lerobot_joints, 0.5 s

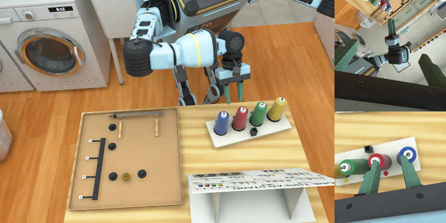R joints 136 37 -98 122 -107 89 97, 509 -149 192, 49 -12 -86, -21 -98 2, 36. L joints 116 28 -56 41 134 -105 52, 616 185 317, -27 -89 -37, 50 -46 73, 110. Torso joints 381. Base. Camera 954 -587 1008, -52 20 -83, 44 89 -6
{"right_j1.pos": 136.2, "right_j2.pos": 36.6, "right_j3.pos": -98.2, "right_j4.pos": 121.6, "right_j5.pos": -107.4, "right_j6.pos": 89.0, "right_j7.pos": 96.8, "right_grip.pos": 33, "left_j1.pos": 115.6, "left_j2.pos": 27.5, "left_j3.pos": -55.7, "left_j4.pos": 41.1, "left_j5.pos": 133.5, "left_j6.pos": -104.7, "left_j7.pos": 52.0, "left_grip.pos": 100, "t1.pos": 381.3, "forward.pos": 0.0, "left.pos": 0.0, "turn_left.pos": 0.0}

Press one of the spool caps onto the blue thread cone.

{"right_j1.pos": 133.2, "right_j2.pos": 57.9, "right_j3.pos": -102.2, "right_j4.pos": 125.6, "right_j5.pos": -113.9, "right_j6.pos": 81.3, "right_j7.pos": 81.8, "right_grip.pos": 33, "left_j1.pos": 115.3, "left_j2.pos": 27.5, "left_j3.pos": -55.8, "left_j4.pos": 41.1, "left_j5.pos": 133.5, "left_j6.pos": -104.6, "left_j7.pos": 51.8, "left_grip.pos": 100, "t1.pos": 383.1, "forward.pos": -0.1, "left.pos": 0.1, "turn_left.pos": 0.0}
